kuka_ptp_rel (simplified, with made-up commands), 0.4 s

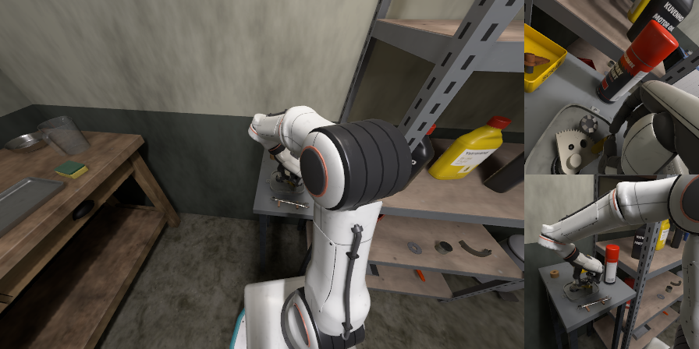R joints -9 12 106 -62 99 98, 525 -56 52, 0 1 -100, -34 -94 -1, 3, tips 24 49 155, 25 84 157, 9 61 97, -14 58 84, -31 58 76. Torso joints 477. Base. Camera 23 146 616, 70 -9 -70, -13 -99 0

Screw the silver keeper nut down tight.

PTP_REL {A1 0.68, A2 -13.75, A3 16.13, A4 0.55, A5 -30.55, A6 -16.74}
GRIP(2.4)
SET_middle({middle_x 0.0, middle_y -0.3, middle_z 2.9})
SET_ring({ring_x 0.1, ring_y -0.5, ring_z 7.1})
SET_little({little_x -1.3, little_y 1.4, little_z 2.2})
